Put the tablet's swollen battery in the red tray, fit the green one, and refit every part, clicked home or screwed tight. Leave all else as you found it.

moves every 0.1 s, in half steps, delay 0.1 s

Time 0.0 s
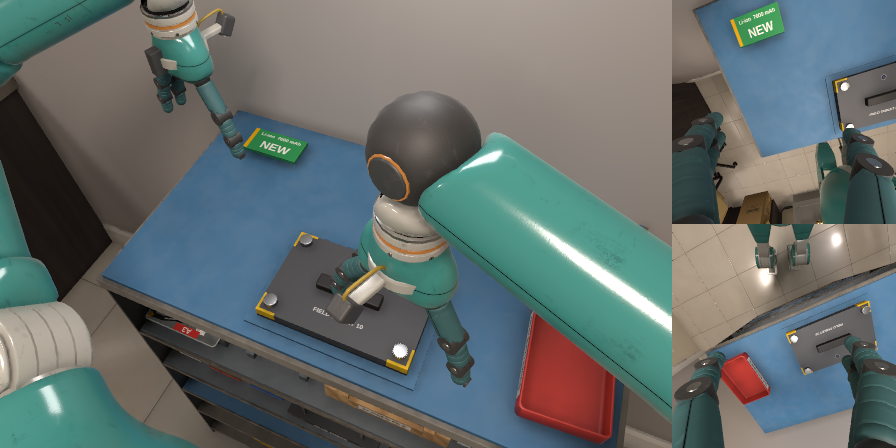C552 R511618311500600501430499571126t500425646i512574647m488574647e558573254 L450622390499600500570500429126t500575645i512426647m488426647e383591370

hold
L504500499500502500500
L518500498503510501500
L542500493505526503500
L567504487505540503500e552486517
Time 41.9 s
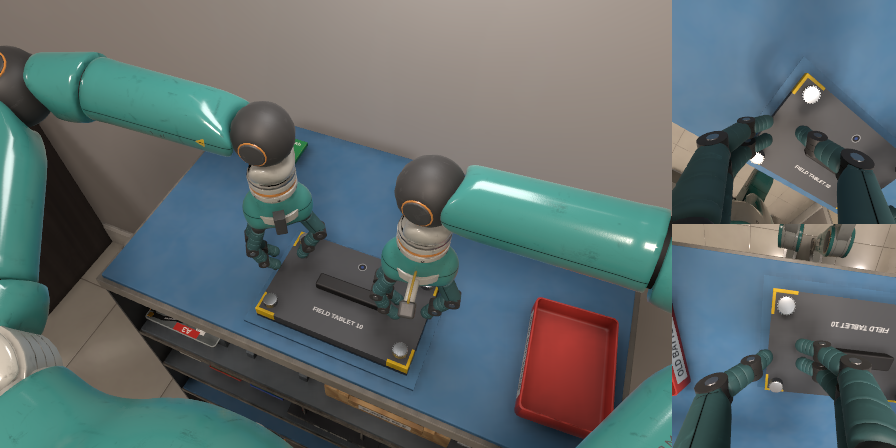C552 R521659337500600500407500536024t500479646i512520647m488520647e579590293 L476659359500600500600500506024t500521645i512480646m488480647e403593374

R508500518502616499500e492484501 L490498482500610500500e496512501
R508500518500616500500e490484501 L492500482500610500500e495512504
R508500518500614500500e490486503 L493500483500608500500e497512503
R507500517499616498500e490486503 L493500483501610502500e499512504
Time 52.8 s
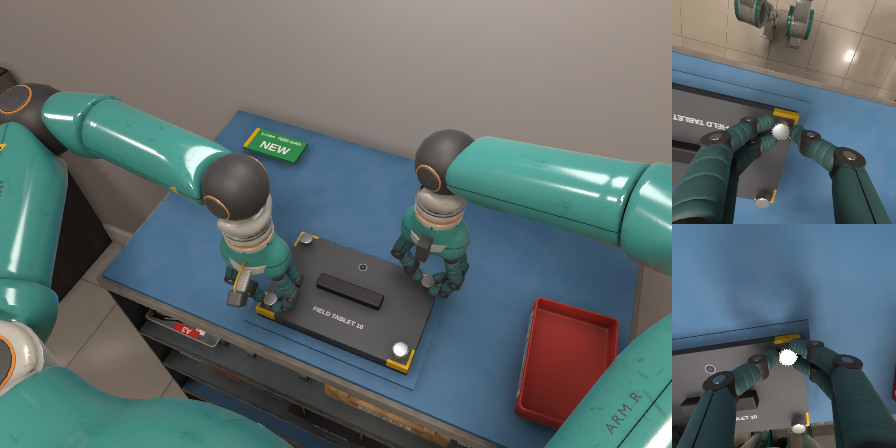C552 R528663352500600500587500450012t500486645i512514647m488518647e570579296 L469664344500600500403500525013t500514645i512482647m488485647e402608378

R501500496501412502500t500507497i500489497m500490497 L499500498500414500500t500488494i500512496m500513495
R501502496501394502500t500511494i500486495m500487495e513518500 L499500498500396500500t500490496i500508497m500511496e501484496
R501500497500386500500t500510495i500489496m500490497 L501500497500386500500i500507498m500509497
R501500497500386500500t500512494m500491497 L501500497499384498500i500507498m500509497
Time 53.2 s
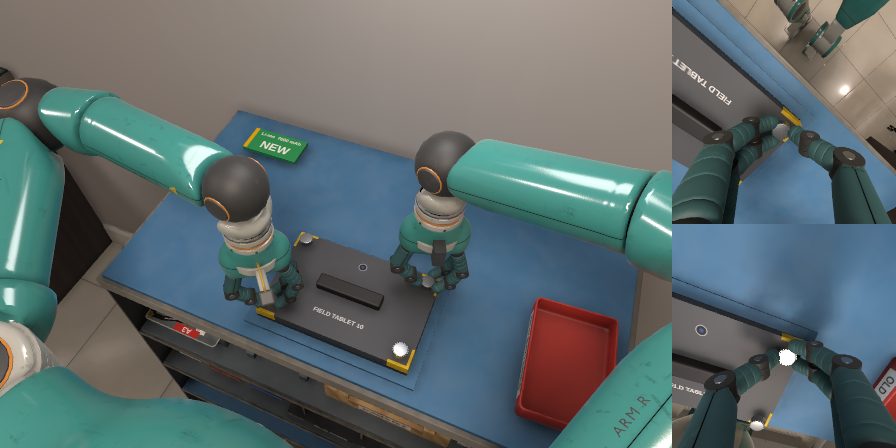C552 R528664351500600500600500509009t500488645i512512646m488515646e572582296 L469665344500600500406500465009t500513644i512486646m488488646e402605377

R501500497501386502500t500514494i500489496m500490497e513518500 L501500497499384498500t500489495i500509497m500510496e500484494
R504500499499386503500t500515493i500489495m500489496 L504500499500386500500t500487494i500510496m500511495
R504500501500384500500t500513494i500490496m500491496 L504500499499386498500t500489495i500509497m500510496
R504500501500386500500t500514493i500489495m500490496e508516499 L504500501499384498500t500487494i500509497m500511496e501484496
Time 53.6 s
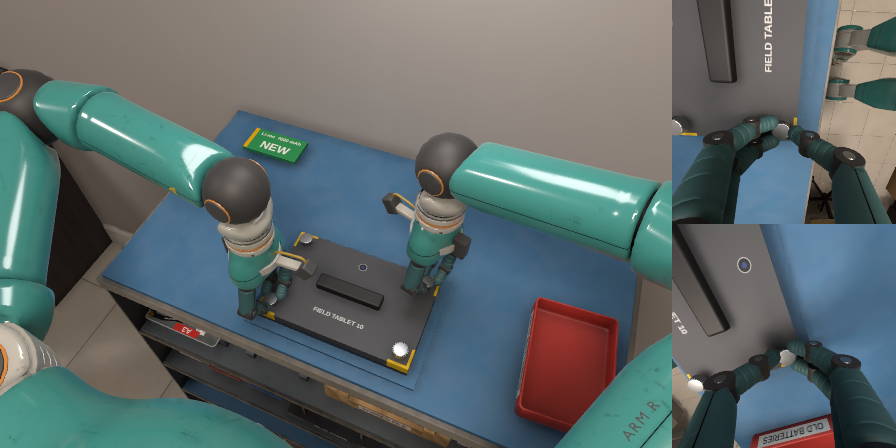C552 R528664350500600500557500582008t500488645i512511646m488514646e575587296 L469665343500600500467500406008t500513645i512486646m488488646e402602377

R504498501501386502500t500515493i500490496 L503500501499384498500t500486494i500510497
R505498503501386502500e508516499 L503498501499386498500
R504498505500384500500 L503500503498386501500i500510496
R504498505500386500500e505514503 L503500503498386501500e503480495
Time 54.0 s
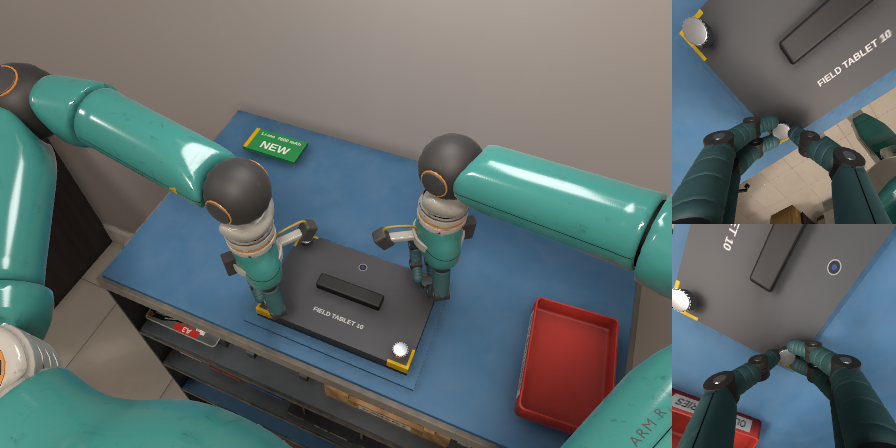C552 R528664350500600500473500596008t500487645i512511646m488514646e577591296 L470664343500600500551500414008t500513645i512486646m488488646e402599376

R504498505501386502500 L501500504499384498500
R504498507501384502500e503512503 L501500504499384498500
R502498508501384502500e503512503 L501500504500384500500
R501498508503386501500e503514503 L499500504500384500500
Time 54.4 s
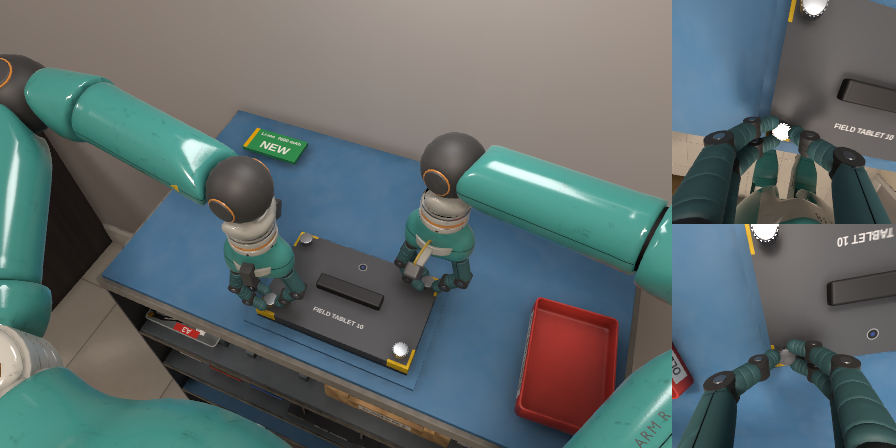C552 R529664350500600499409500541008t500487645i512511646m488514646e578594297 L471664344500600500599500484008t500513645i512486646m488488646e403596375

R501498508503386501500e503514503 L499500504499386498500
R499498509502386499500e500512506 L497500505499386498500
R496498508500384500500e500512506 L497500505499384498500
R496498508501384502500 L497500503498384501500
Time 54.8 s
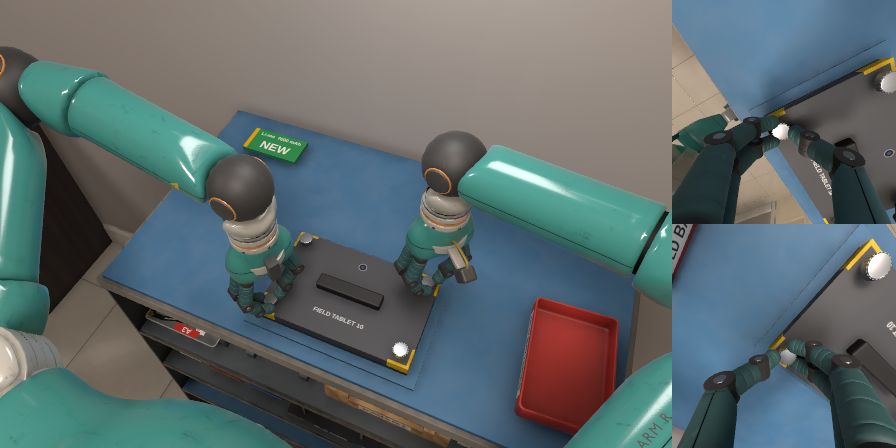C552 R529664351500600500410500457008t500488645i512512646m488515646e579597297 L470664344500600500575500566008t500513645i512486646m488488646e402592374

R496498506501386502500e501512504 L496500501498386501500e498484494
R495498504503386501500 L496500501500386500500
R495498504503384501500 L496500499499386498500e497480490
R494498502501386502500 L496500499499388498500
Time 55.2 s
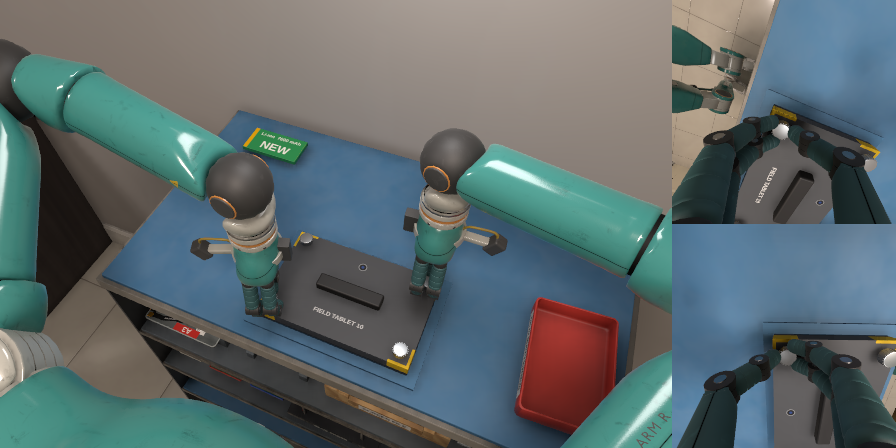C552 R529664352500600500475500403008t500488645i512512646m488515646e580601298 L470664345500600500498500600008t500513645i512486646m488488646e402589372

R494498502500404500500e497504505 L496500499500404500500
R496498501500426500500 L497500499498426501500
R498498501500460500500 L497500499500460500500
L499500498500486500500t500491496i500506498m500507497
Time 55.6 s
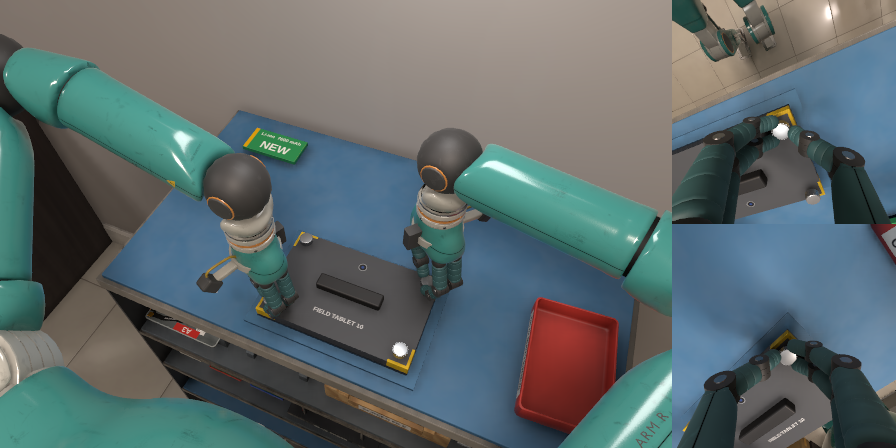C552 R528664352500600500546500411008t500488645i512512646m488515646e580603299 L469664345500600500432500574008t500513645i512486646m488488646e402586371

L499500498i500507498m500508497
Lt500489495i500508497m500509496
Rt500510495i500491496m500492497 Lt500491496i500507497m500508497
Rt500504499i500497499m500497499 L500500500500502500500t500497499i500502499m500503499
R500498500502504499500t500499500i500501500m500501500 L500500500500506500500t500501500i500499500m500499500
